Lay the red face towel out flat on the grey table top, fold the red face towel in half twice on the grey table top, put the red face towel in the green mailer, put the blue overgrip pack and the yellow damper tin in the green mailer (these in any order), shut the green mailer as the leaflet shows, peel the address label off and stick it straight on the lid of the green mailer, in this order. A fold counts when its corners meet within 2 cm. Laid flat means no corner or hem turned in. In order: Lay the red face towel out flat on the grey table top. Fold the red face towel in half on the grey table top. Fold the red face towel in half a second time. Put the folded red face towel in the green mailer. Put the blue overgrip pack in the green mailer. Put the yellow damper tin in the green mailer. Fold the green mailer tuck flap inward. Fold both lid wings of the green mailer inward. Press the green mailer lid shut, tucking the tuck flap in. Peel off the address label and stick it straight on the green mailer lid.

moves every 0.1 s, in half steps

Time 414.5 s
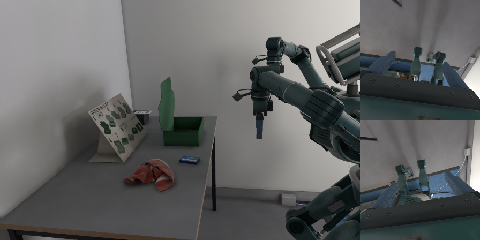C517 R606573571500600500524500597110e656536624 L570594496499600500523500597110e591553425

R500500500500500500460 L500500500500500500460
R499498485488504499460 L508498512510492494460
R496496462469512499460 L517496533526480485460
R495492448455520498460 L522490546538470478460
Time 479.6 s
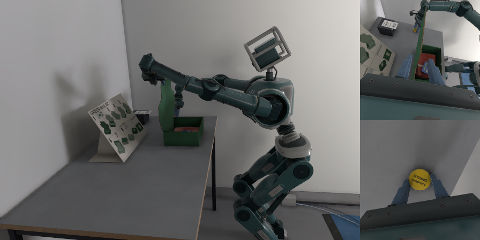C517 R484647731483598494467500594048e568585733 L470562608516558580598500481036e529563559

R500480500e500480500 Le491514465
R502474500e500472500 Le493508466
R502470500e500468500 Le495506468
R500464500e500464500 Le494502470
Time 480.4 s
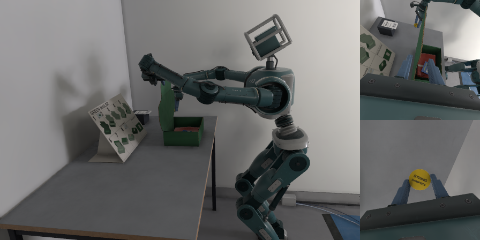C517 R484632731483598494467500594048e568571733 L470562608515558580598500481036e527563547

R500464500e500462500 Le502492482
R500468500e500466500 L500500500e502492484
R500470500e500470500 Le503492488
R500474500e500476500 Le502492490
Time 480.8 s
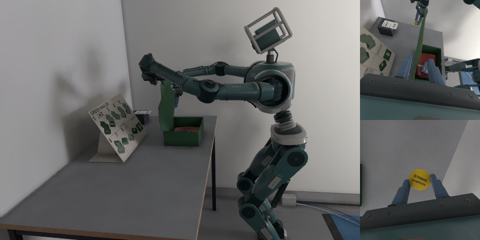C517 R484625731483598494467500594048e568563733 L470562608515557580598500481036e527561543

R500482500e500486500 L500500500
R500490500e500490500
hold
hold
hold
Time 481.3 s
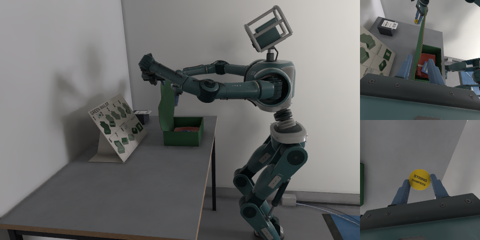C517 R484623731483598494467500594048e568561733 L470562608515558580598500481036e527561543

R531486464500486500500
R561474428500472500500
R577468415500466500500
R577470413498466500500e544480531
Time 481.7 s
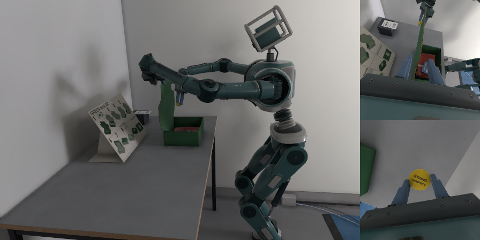C517 R494619719484598492452499588048e576558739 L470562608516557580598500481036e527561543

R575472412498466498500e534478520
R575472412500464498500e529480515
R573472414500466498500
R567474413498468500500
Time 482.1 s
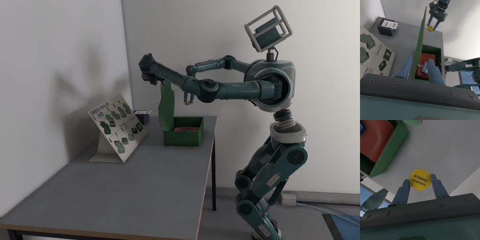C517 R510613700487599489432499573048e583554743 L470562608516558580598500481036e527561543

R551482411498470500500
R529492406500472498500
R500506400500476498500e443490460
R478516399498480500500e432490448
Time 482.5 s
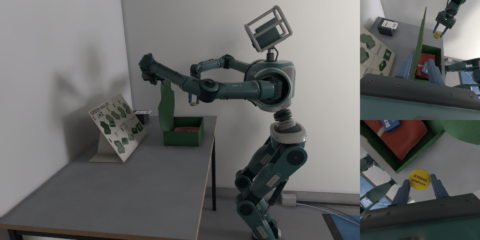C517 R516611680490599486418500557048e577552739 L470562608516558580598500481036e527561543

R466522398498482500500
R461524401500484500500
R463534412500486500500
R469546429500490502500
